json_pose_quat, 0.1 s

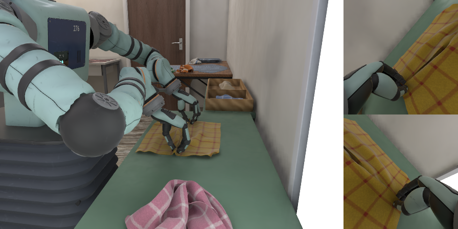R 399 -41 12, 2 0 -100, 100 -7 2, 1, tips 14 35 103, 17 48 104, 4 49 104. L 414 187 13, 5 0 -100, -100 6 -5, 0, tips 14 -36 102, 17 -49 105, 3 -48 104. Base. Camera 489 -668 297, -15 95 -29, 99 15 -1
{"right": {"position": [0.399, -0.041, 0.012], "rotation": [0.006, 0.731, 0.682, 0.007], "gripper": 0.001, "thumb": [0.014, 0.035, 0.103], "index": [0.017, 0.048, 0.104], "middle": [0.004, 0.049, 0.104]}, "left": {"position": [0.414, 0.187, 0.013], "rotation": [0.017, -0.684, 0.729, -0.020], "gripper": 0.000, "thumb": [0.014, -0.036, 0.102], "index": [0.017, -0.049, 0.105], "middle": [0.003, -0.048, 0.104]}, "base": [0.000, 0.000, 0.000]}

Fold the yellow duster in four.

{"right": {"position": [0.399, -0.041, 0.010], "rotation": [0.005, 0.732, 0.682, 0.005], "gripper": 0.000, "thumb": [0.014, 0.043, 0.099], "index": [0.017, 0.041, 0.102], "middle": [0.003, 0.047, 0.103]}, "left": {"position": [0.414, 0.187, 0.011], "rotation": [0.017, -0.684, 0.729, -0.018], "thumb": [0.015, -0.043, 0.100], "index": [0.017, -0.041, 0.102], "middle": [0.003, -0.046, 0.104]}}
